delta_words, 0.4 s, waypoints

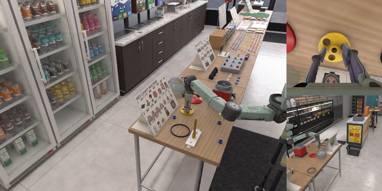R 314 961 1339, 0 100 0, -30 1 -95, 48. Base. Camera 998, -2 53 85, 100 3 0

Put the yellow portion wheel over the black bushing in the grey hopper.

R down 4 tipaway 0 B500500500
